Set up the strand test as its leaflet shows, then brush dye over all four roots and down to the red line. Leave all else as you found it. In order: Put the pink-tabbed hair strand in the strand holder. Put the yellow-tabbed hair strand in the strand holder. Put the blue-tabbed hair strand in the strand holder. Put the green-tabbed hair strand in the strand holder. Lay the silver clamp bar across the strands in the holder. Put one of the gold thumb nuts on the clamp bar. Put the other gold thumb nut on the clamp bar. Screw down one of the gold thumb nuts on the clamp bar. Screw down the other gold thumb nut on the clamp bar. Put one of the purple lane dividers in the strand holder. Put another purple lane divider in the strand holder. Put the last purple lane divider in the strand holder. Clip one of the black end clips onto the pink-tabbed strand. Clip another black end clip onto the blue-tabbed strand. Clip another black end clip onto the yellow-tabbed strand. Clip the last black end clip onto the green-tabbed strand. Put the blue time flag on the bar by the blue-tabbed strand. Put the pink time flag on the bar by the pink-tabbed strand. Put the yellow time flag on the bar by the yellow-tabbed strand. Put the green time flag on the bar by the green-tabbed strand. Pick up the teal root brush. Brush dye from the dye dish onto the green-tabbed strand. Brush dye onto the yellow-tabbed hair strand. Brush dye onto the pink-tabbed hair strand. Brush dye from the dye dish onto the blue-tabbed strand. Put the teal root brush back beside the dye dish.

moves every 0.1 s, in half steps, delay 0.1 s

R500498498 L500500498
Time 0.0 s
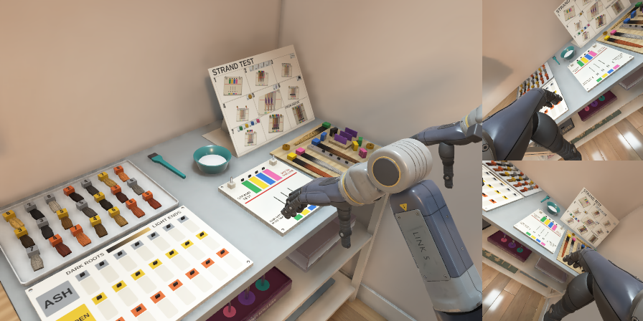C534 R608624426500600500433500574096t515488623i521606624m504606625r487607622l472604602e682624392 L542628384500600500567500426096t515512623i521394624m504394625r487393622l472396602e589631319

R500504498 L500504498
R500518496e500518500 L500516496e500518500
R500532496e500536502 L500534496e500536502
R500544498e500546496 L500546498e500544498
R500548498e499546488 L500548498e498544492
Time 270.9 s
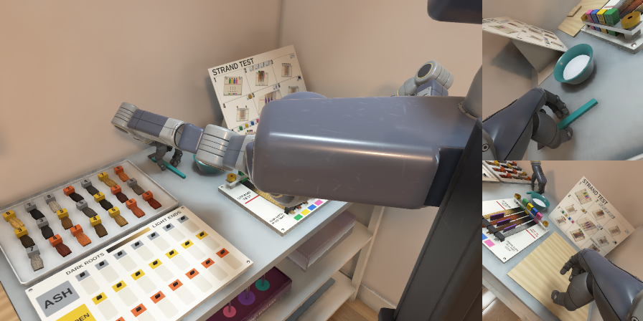C534 R598638488500600499419500559021t515522625i515572626m506543574r490540566l479539559e597621413 L448671494496600508431503428024t515473624i524434626m506434625r490460566l479461560e491614430

Lt499499500
Lt499496500i500505500m500504500
L504500498t499495500i500506500m500505500
Li500506500m500505500
Lt500495500i500506500m500505500
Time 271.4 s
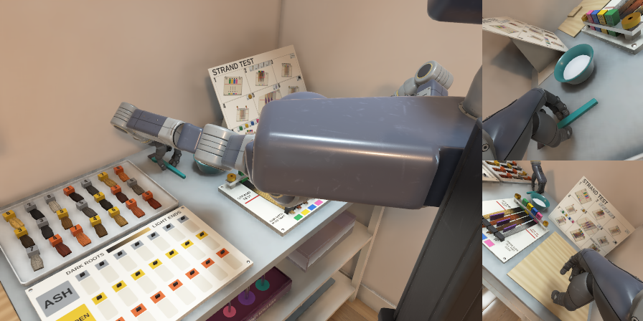C534 R598638488500600499419500559021t515522625i515572626m506543574r490540566l479539559e597621413 L448671494496600508431503428016t515470625i524440626m506438625r490460566l479461560e491614430

Lt500495500i500506500m500505500
Lt500494500i500507500m500505500
Lt500498499i500503499m500501499
Lt501491497i499504498m500503498r500500499l500500499
L502502496t502484495i498507497m500506497r500500497l501500497
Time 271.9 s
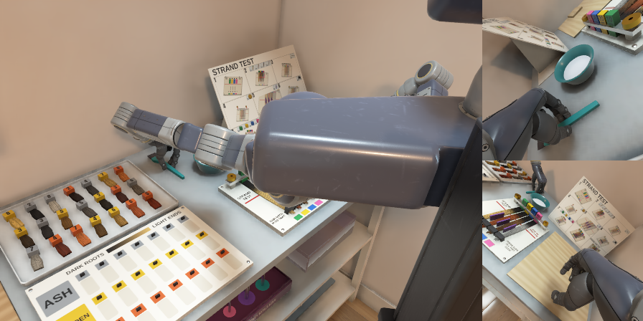C534 R598638488500600499419500559021t515522625i515572626m506543574r490540566l479539559e597621413 L448671494496600508431503428011t514469625i524444626m506442625r490460566l479461560e491614430

Lt502480493i498509496m500508496
Lr500500497l501499497
Li498510496m499508496r500500497l501500497
hold
Lt503482494r500500497l500500498
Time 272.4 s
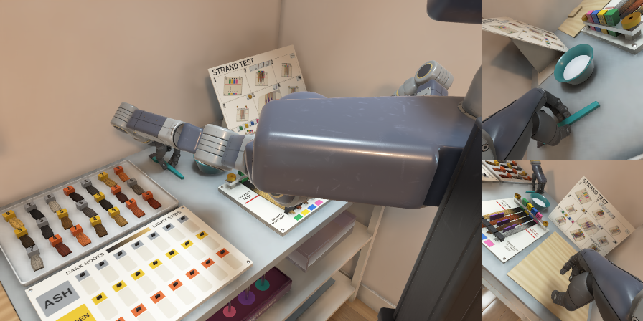C534 R598638488500600499419500559021t515522625i515572626m506543574r490540566l479539559e597621413 L448671494496600508431503428009t514467624i525444625m506442625r490460561l479461555e491614430

hold
Lr500499497l500500498
hold
Lr500499498l500499498
L504498496
L506480496e506490508
L510458498498500498500r500499499l500499499e511482514
L526430497492498492500
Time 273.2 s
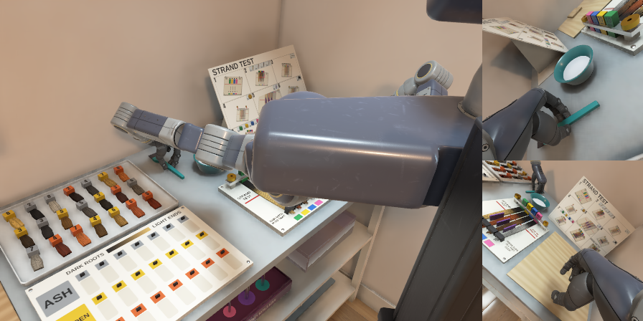C534 R598638488500600499419501559021t515522625i515572626m506543574r490540566l479539559e597621413 L449668494496600508431503428009t515467624i525444626m506442625r490459557l478460552e493613432

L546412492487496487500
L566406491481496481500r499499499l500499499
L580410490477494475500
L586428488475494471500
L586450488475494469500
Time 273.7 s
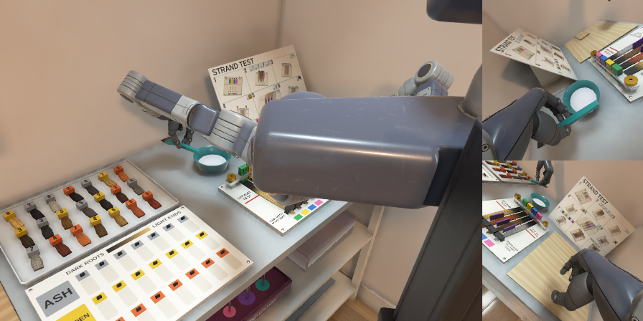C534 R598638488500600499419500559021t515522625i515572626m506543574r490540566l479539559e597621413 L466645492514599492435503424009t515467624i525444626m506442625r490457556l478458551e502606438

L586472488475494469500
L584492488477492471500e539496512
L580502488479492473500e547478518
L572502489481494475500e545458520
L554506492485498481500e529462513
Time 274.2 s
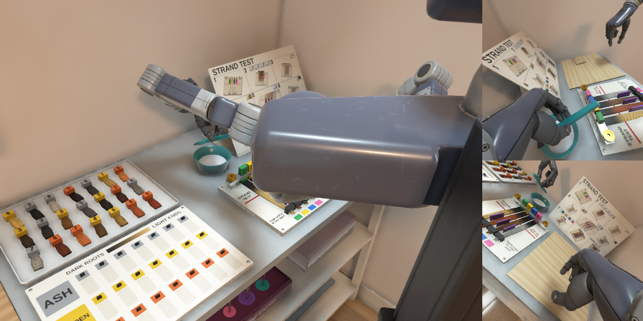C534 R598638488500600499419501559021t515522625i515572626m506543574r490540566l479539559e597621412 L489641489541587473441503419009t515467624i525444626m506442625r490457556l478458551e514601442

L534512494491500488500
L514508497
hold
hold
hold
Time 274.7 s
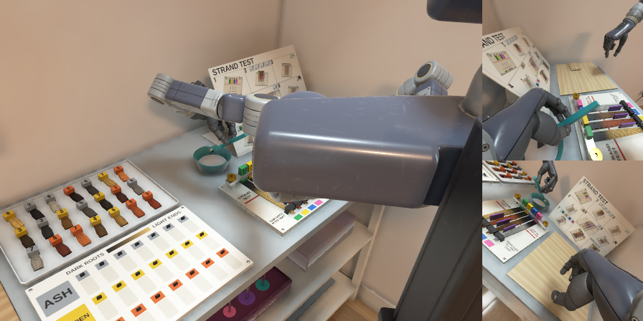C534 R598638488500600499419500559021t515522625i515572626m506543574r490540566l479539559e597621412 L495643488548582468442503419009t515467624i525444626m506442625r490457556l478458551e516600443

L498508496500498502500
L492520498
L492530500498498500500
L494536500
L496536500
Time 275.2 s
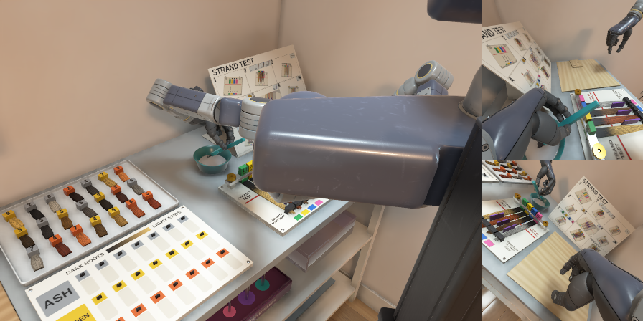C534 R598638488500600499419500559021t515522625i515572626m506543574r490540566l479539559e597621412 L494649488548582468443501418009t515467624i525444626m506442625r490457556l478458551e513603442

L498530500
L500520498
L502508498
L502502498
L502498498
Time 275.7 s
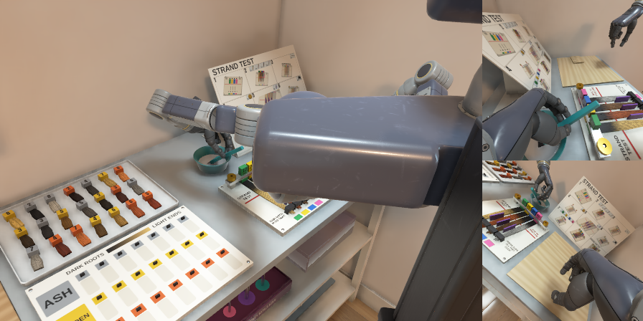C534 R598638488500600499419500559021t515522625i515572626m506543574r490540566l479539559e597621413 L493655489548582468443501418009t515467624i525444626m506442625r490457556l478458551e511605441

L502488496
L504478496
L506472496
L506470496
L506472496
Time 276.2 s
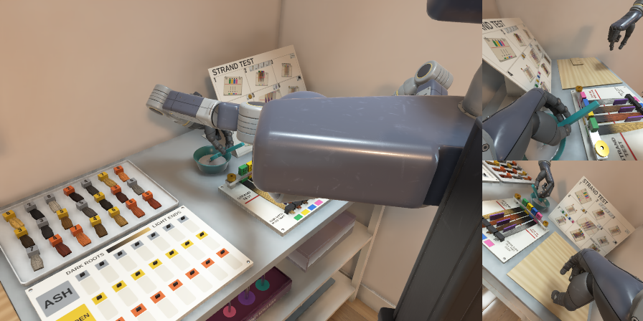C534 R598638488500600499419500559021t515522625i515572626m506543574r490540566l479539559e597621413 L494649488548582468443501418009t515467624i525444626m506442625r490457556l478458551e513603442

L504476494
L504480496
L504484498
L504490496
L504490494e502490502
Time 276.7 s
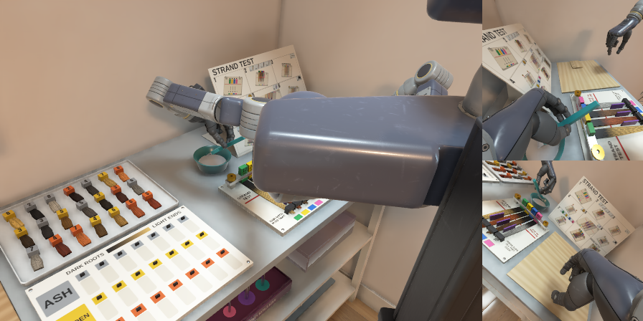C534 R598638488500600499419500559021t515522625i515572626m506543574r490540566l479539559e597621412 L494645488548582468443501418009t515467624i525444626m506442625r490457556l478458551e515602442

L508480490500502500500e510476506
L515466481e521446513
L531452467500506498500e535402514
Re502498500 L548448452498510496500e546386508
L561464439496512496500e550408500
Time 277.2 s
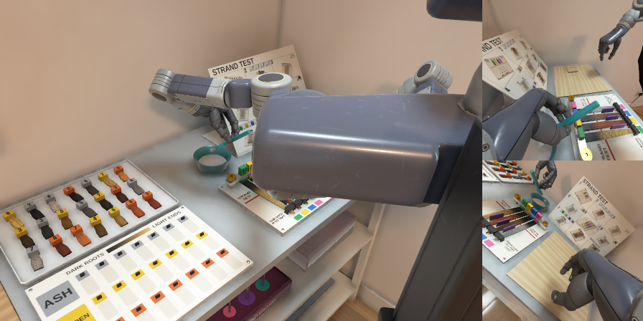C534 R598638488500600499419500559021t515522625i515572626m506543574r490540566l479539559e597621412 L500636481548581466440502420009t515467624i525444626m506442625r489457556l478458551e523582445

L567486431494514496500t504482494i497511496e554436494
L567496429494514496500e556450489
L561502433496512496500e545456488
L551518444496510496500e530464489
L540534456496508498500e512478493
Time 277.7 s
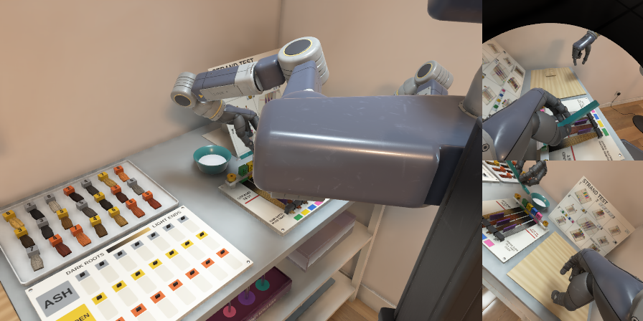C534 R598638488500600499419500559021t515522625i515572626m506543574r490540566l479539559e597621412 L517636463547577457431502427009t515467624i524444626m506443625r490457556l478458551e536568442

L523546473e502502500
L509552488500502500500
L504542496
L502526498
L500512498
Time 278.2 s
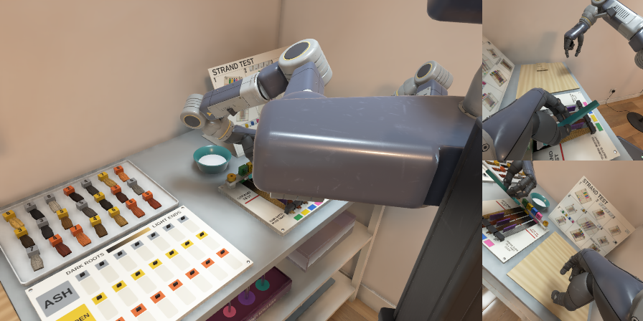C534 R598638488500600499419501559021t515522625i515572626m506543574r490540566l479539559e597622413 L521647460547576455430501429009t515467624i524444626m506443625r489457556l478458551e536572443

hold
L502498498
hold
hold
L500502500500502500500
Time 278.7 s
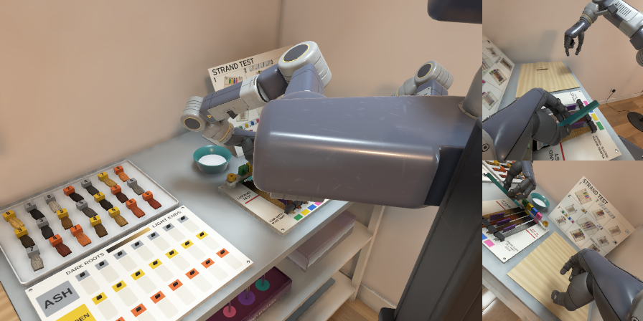C534 R598638488500600499419500559021t515522625i515572626m506543574r490540566l479539559e597622413 L521648460546577456430501429009t515467624i524444626m506443625r489457556l478458551e536572443

L498508502
L496516502
L496518502
L500510500
L504502496
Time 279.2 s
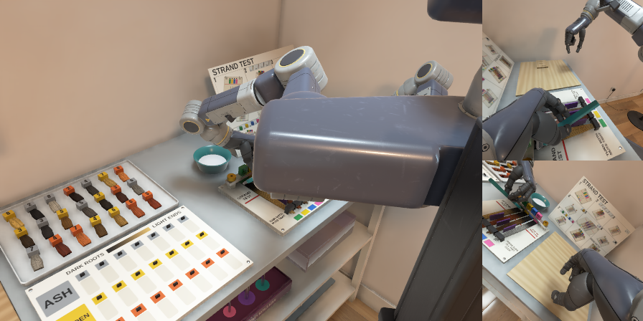C534 R598638488500600499419500559021t515522625i515572626m506543574r490540566l479539559e597622413 L520651461546576455429501430009t515467624i524444626m506443625r489457556l478458551e534575444

L511498487
L521498477
L529498471e522488495
L531500467
L531500467
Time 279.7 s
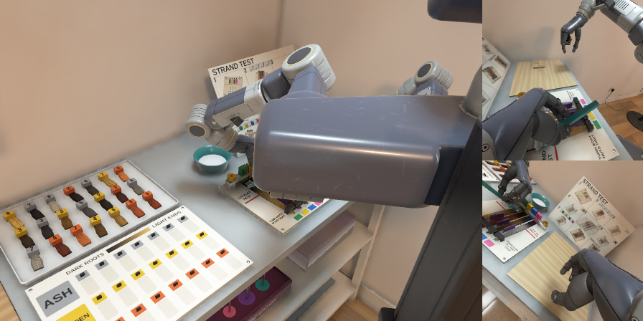C534 R598638488500600499419500559021t515522625i515572626m506543574r490540566l479539559e597621412 L525652455546577455429502429009t515467624i524444626m506443625r490457556l478458551e540573443

L529500471t502482494m500507498
L521498479
L511496485
L504484494
L498472502
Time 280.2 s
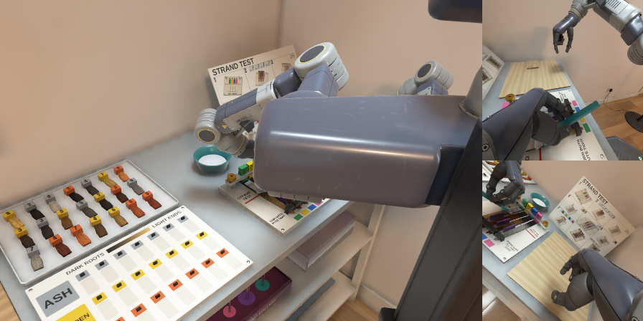C534 R598638488500600499419500559021t515522625i515572626m506543574r490540566l479539559e598621412 L530650450546577455429502430009t515467624i524444626m507442626r489457556l478458551e545571441

L495478518
L494490534e480498505
L490498541e480500505
L490500541e478510507
L490504543e478512507
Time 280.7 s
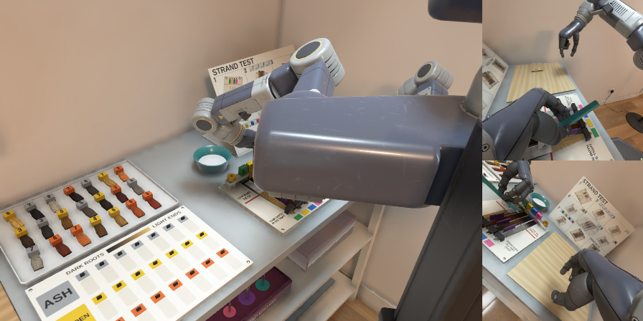C534 R598638488500600499419500559021t515522625i515572626m506543574r490540566l479539559e598622412 L527648459546576455429501430009t515467624i524444626m507442626r489457556l478458551e541570442

L490508541
L491514526502500500500m499508496
L496518508
L500512500
L502502496
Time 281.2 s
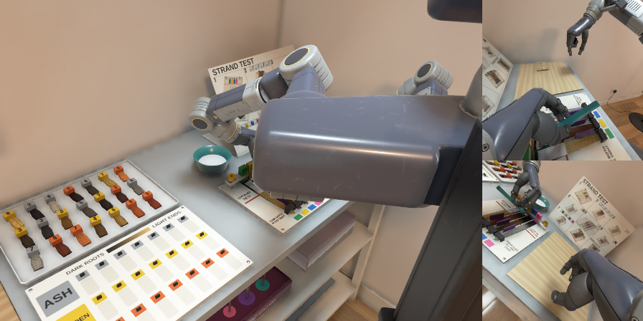C534 R598638488500600499419500559021t515522625i515572626m506543574r490540566l479539559e597621412 L525651466546577455429502430009t515467624i524444626m506443625r490457556l478458551e537574443

L511498487
L521498477
L527500469
L531500467
L533498468e528486491
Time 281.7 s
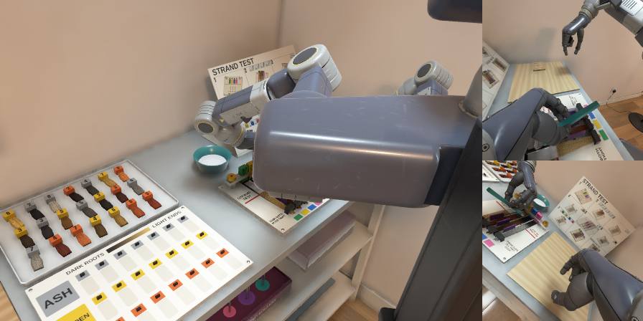C534 R598638488500600499419500559021t515522625i515572626m506543574r490540566l479539559e597621412 L530652460546577455429502430009t515467624i524444626m506443625r489457556l478458551e543573442

L529498471
L519500477
L511496485
L506482494
L500472500
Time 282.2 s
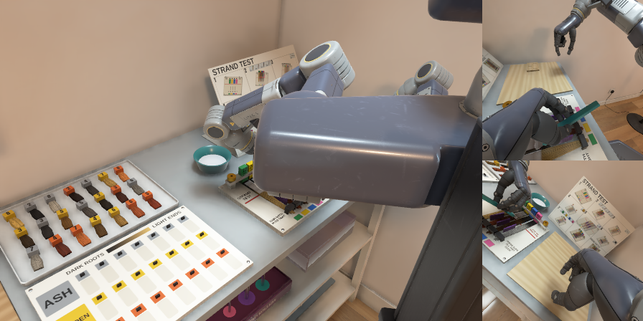C534 R598638488500600499419500559021t515522625i515572626m506543574r490540566l479539559e598621412 L535650455546577456429502430009t515467624i524444626m506443625r489457556l478458551e547570440

L500478500
hold
hold
hold
hold
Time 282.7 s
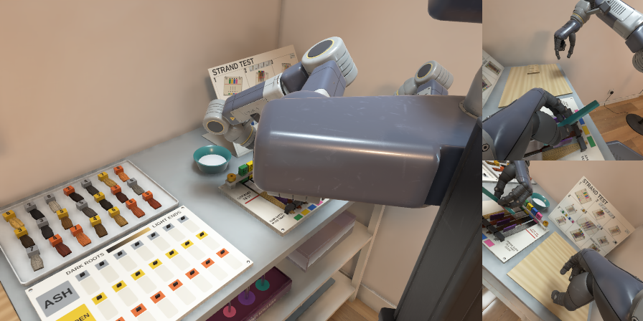C534 R598638488500600499419500559021t515522625i515572626m506543574r490540566l479539559e597621412 L535648456546577455429502430009t515467624i524444626m506443625r490457556l478458551e548568440

hold
L500500498
hold
hold
hold
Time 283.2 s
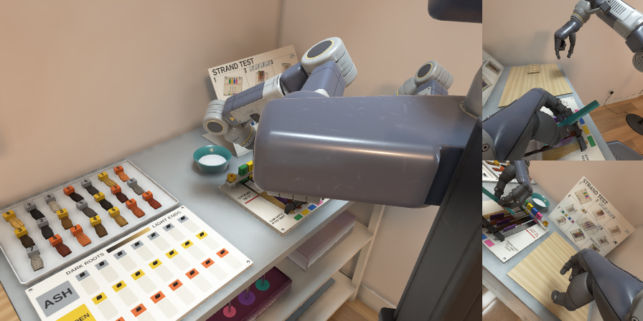C534 R598638488500600499419500559021t515522625i515572626m506543574r490540566l479539559e597621412 L535648456546577455429502430009t515467624i524444626m506443625r489457556l478458551e548569440

L490480506500498500500
L475458517500496502500
L454440536502494502500e466470502
L434432551504492502500e446472506
L421450562504490504500e434490511
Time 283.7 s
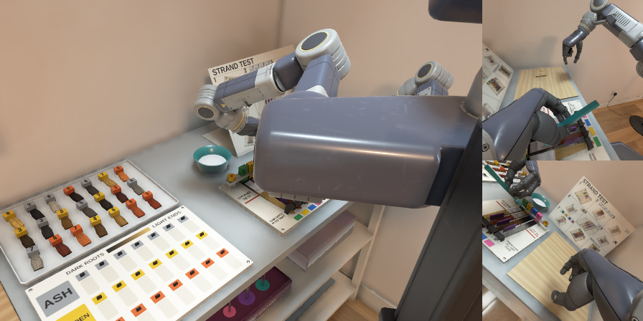C534 R598638488500600499419500559021t515522625i515572626m506543574r490540566l479539559e598621412 L525636464547578458432502427009t515467624i524444626m506443625r489457556l478458551e540563440

L415478568504488506500e425512515
L413496568504488504500e417528516
L415506568504488504500e412536512
L425526559504490504500e416542506
L438542547504492504500
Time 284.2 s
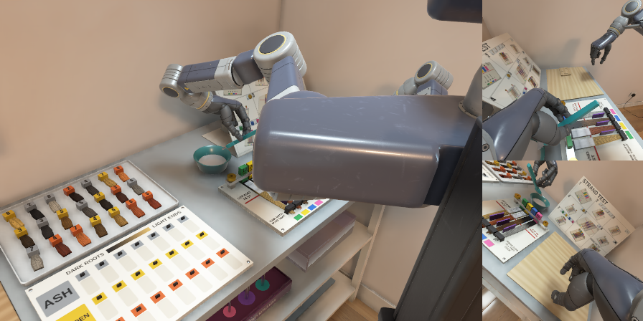C534 R598638488500600499419500559021t515522625i515572626m506543574r490540566l479539559e597621412 L501636483548581466440502420009t515467624i524444626m506443625r489457556l478458551e518570443

L461540532502494502500
L483530515502496502500
L496516504
hold
hold
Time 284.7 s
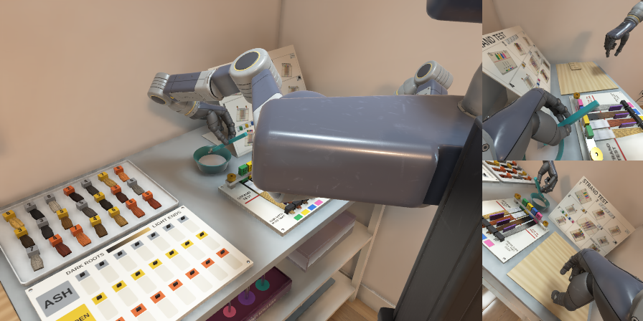C534 R598638488500600499419500559021t515522625i515572626m506543574r490540566l479539559e598621412 L495643488548582468442502419009t515467624i524444626m506443625r489457556l478458551e510577443

hold
L496508498
L492518500
L494528500
L496536500
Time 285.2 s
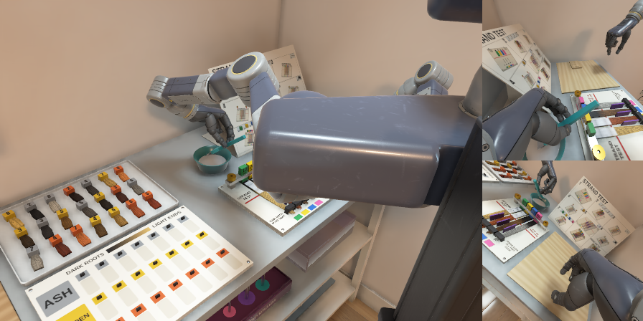C534 R598638488500600499419500559021t515522625i515572626m506543574r490540566l479539559e598621412 L494647489548582468442502418009t515467624i524444626m506443625r489457556l478458551e508580443

L498536500
L498528500
L500518500
L502510498
hold
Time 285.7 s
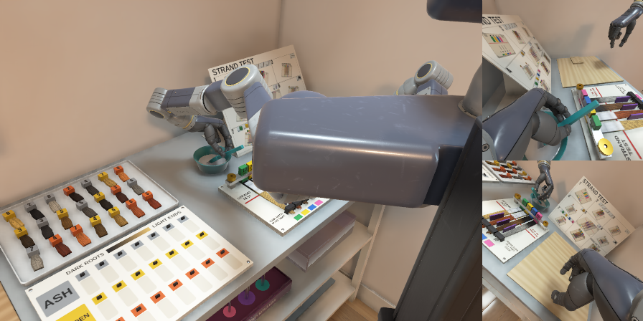C534 R598638488500600499419500559021t515522625i515572626m506543574r490540566l479539559e598621412 L493654489548582468442502419009t515467624i524444626m506443625r489457556l478458551e506586442

hold
L502488496
L504478496
Re500498502 L506472496e502480500
L506472496
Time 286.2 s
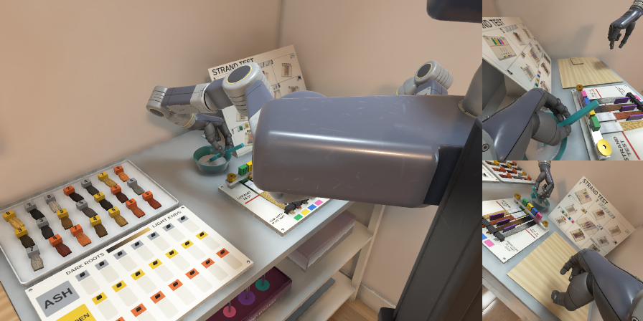C534 R598638488500600499419500559021t515522625i515572626m506543574r490540566l479539559e597621412 L493651489548582468442502418009t515467624i524444626m506443625r489457556l478458551e507583443

L504472496
L504476494
L504480496
L504484496
L504490496
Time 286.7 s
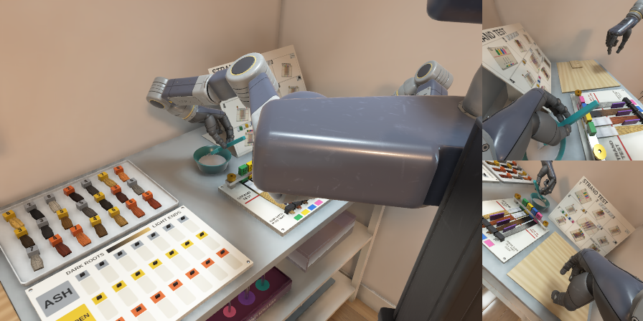C534 R598638488500600499419500559021t515522625i515572626m506543574r490540566l479539559e597621413 L494645488548582468442502418009t515467624i524444626m506443625r489457556l478458551e509579443

L504490496
L512478491500500498500
L523464487500502498500
L545452478498506498500
L567446467498510496500e560452499
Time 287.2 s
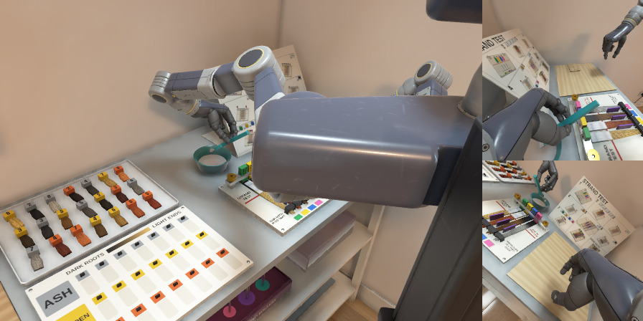C534 R598638488500600499419501559021t515522625i515572626m506543574r490540566l479539559e597621413 L499638486548581467441502420009t515467624i524444626m506443625r489457556l478458551e516573443

L580464460498512496500e568458497
L588486458496512496500e572474495
L588498458494512496500e570484493
L586502458496512496500e566488491
L574516463496510496500e554498492
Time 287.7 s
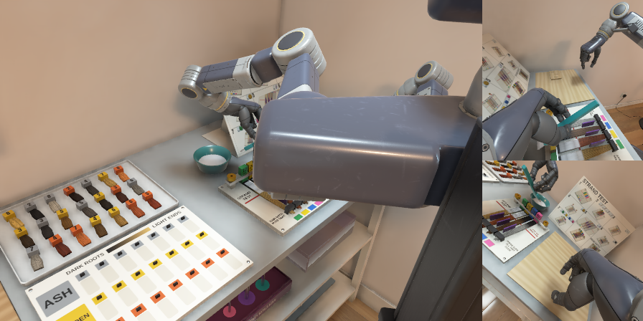C534 R598638488500600499419501559021t515522625i515572626m506543574r490540566l479539559e597621412 L523634475547578459432502427009t515467624i524444626m506443625r489457556l478458551e536564441

L557532471496508496500
L535548482
L516554491500502500500
L506544496
L502528498
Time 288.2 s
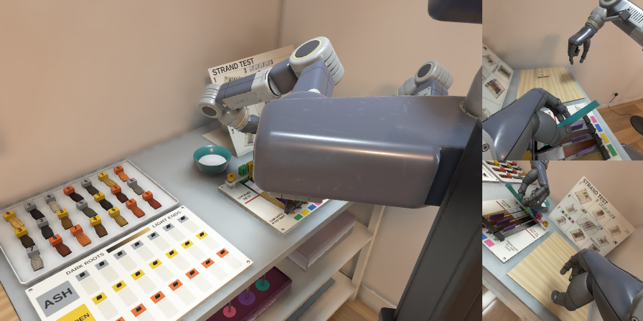C534 R598638488500600499419500559021t515522625i515572626m506543574r490540566l479539559e597621413 L531646470546577455429502429008t515467624i524444626m506443625r489457556l478458551e541571442

L502512498
hold
hold
hold
L496502500
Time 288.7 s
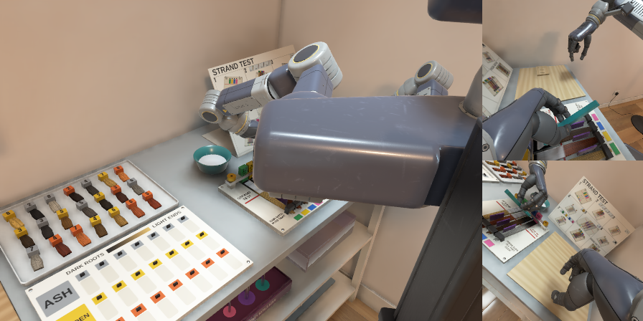C534 R598638488500600499419500559021t515522625i515572626m506543574r490540566l479539559e597621412 L531648470546577456429502429008t515467624i524444626m506443625r489457556l478458551e541572442

L492508500
L492514500e484508505
L496516502
hold
L502502496
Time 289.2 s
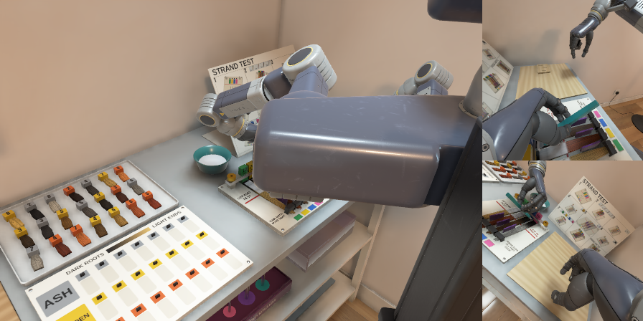C534 R598638488500600499419500559021t515522625i515572626m506543574r490540566l479539559e597621412 L530651471546577455429502429008t515467624i524444626m506443625r489457556l478458551e539574443

L511500487
L521500477
L529498471
L531498467
L531498467
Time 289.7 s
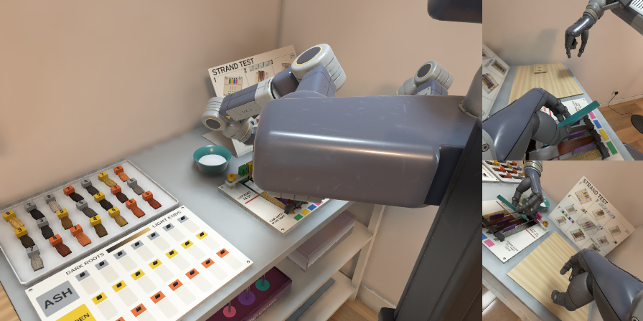C534 R598638488500600499419500559021t515522625i515572626m506543574r490540566l479539559e597621412 L535651465546577456429502429008t515467624i524444626m506443625r489457556l478458551e545572441

L529500471
L521500479
L511496485e502494498
L504482494e496484498
L498470502
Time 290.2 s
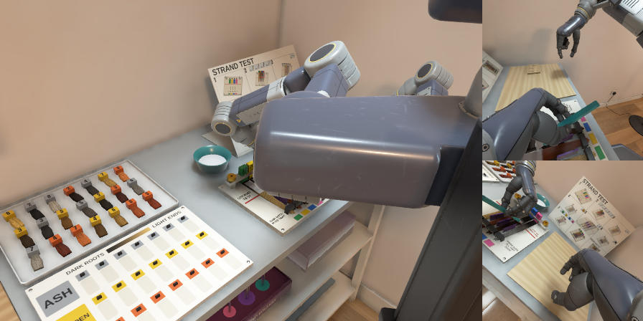C534 R598638488500600499419500559021t515522625i515572626m506543574r490540566l479539559e597621412 L540650461546577456429502429009t515467624i524444626m506443625r489457556l478458551e549569439

L495478518
L493492532
L490498541
L490500543
L490504543
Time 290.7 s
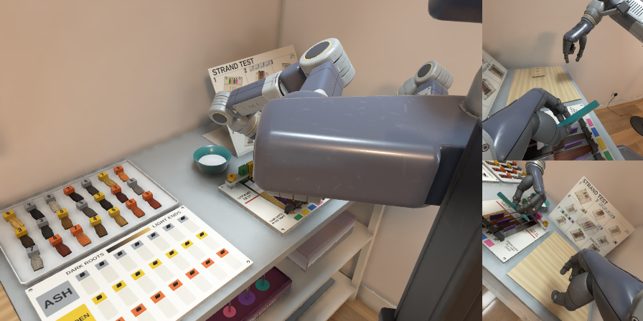C534 R598638488500600499419500559021t515522625i515572626m506543574r490540566l479539559e597621412 L537647470546577455429502430008t515467624i524444626m506443625r489457556l478458551e546570441

L488510541
L491514526
L496516508e482514507
L500510500e488508505
L502502496e496504502
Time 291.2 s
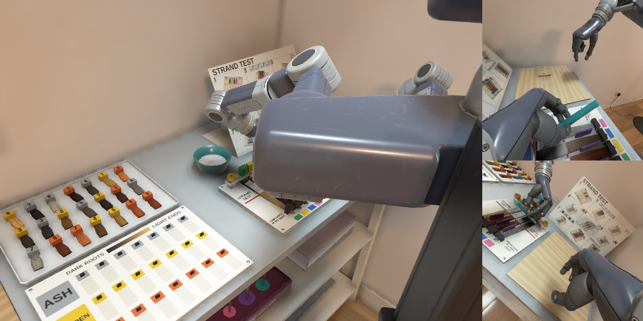C534 R598638488500600499419500559021t515522625i515572626m506543574r490540566l479539559e597621412 L535651476546576455429502429008t515467624i524444626m506443625r489457556l478458551e541574443

L511500485e510498498
L521500477e520496495
L529498471e526492493
L531498467e528488491
L531498467
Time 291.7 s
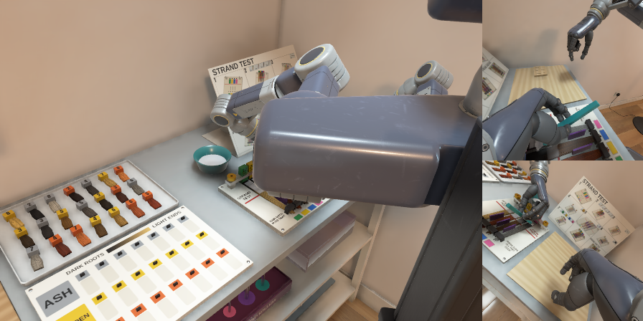C534 R598638488500600499419500559021t515522625i515572626m506543574r490540566l479539559e597621412 L541651471546577456429502429008t515467624i524444626m506443625r489457556l478458551e547572441

L529500469
L521500477
L511496487
L504482496
L500470498
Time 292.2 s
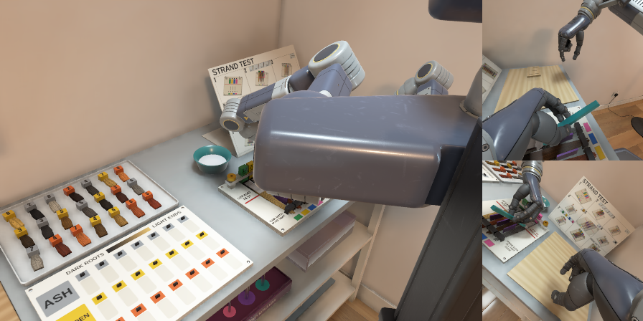C534 R598638488500600499419500559021t515522625i515572626m506543574r490540566l479539559e597621412 L545650466546577456429502429009t515467624i524444626m506443625r489457556l478458551e552569438

L500478498
hold
hold
hold
L486480505
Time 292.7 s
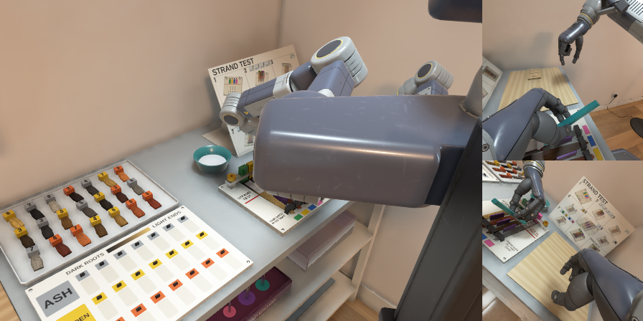C534 R598638488500600499419500559021t515522625i515572626m506543574r490540566l479539559e597621412 L545647466546577456429502429009t515467624i524444626m506443625r489457556l478458551e552568438

L470458511500498500500e476480503
L445440521502494502500e460472506
L421432532504492502500e446478510
L406452540504490504500e431494517
L398480543502490504500e419516522
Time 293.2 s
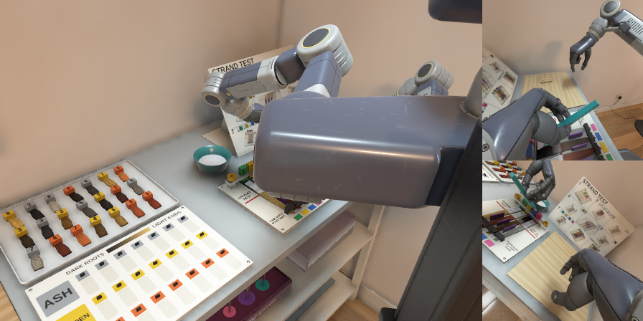C534 R598638488500600499419500559021t515522625i515572626m506543574r490540566l479539559e597621412 L528633474547579460433502425008t515467624i524444626m506443625r489457556l478458551e540562440

L396498543502490504500e411528520
L398508543504490504500e411534514
L406526540504490504500e408546510
L417544534504490504500e412554506
L441542525
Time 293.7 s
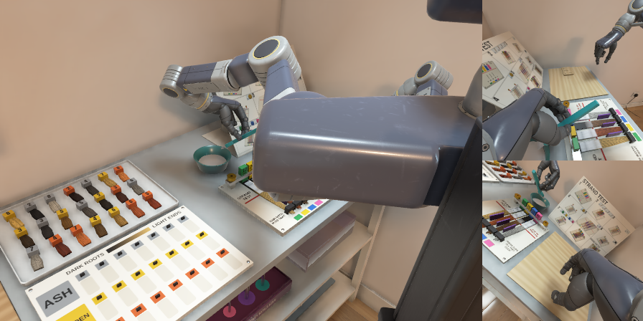C534 R598638488500600499419500559021t515522625i515572626m506543574r490540566l479539559e597621412 L500639486548581466440502420008t515467624i524444626m506443625r489457556l478458551e515573443

L467530514502496502500
L488514505
hold
L502498498
hold
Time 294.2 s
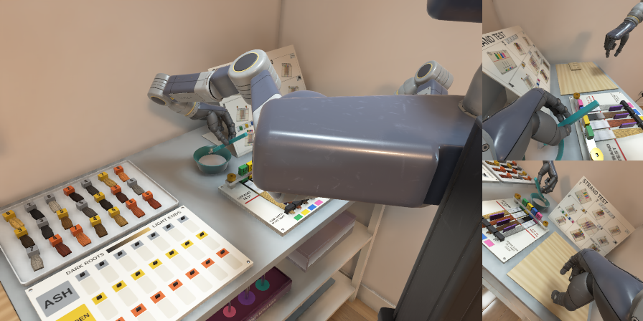C534 R598638488500600499419500559021t515522625i515572626m506543574r490540566l479539559e597621412 L495643488548581468442502419008t515467624i524444626m506443625r489457556l478458551e510577443

L500500498
L500508498
L498518498502498502500
L496530498
L498538500
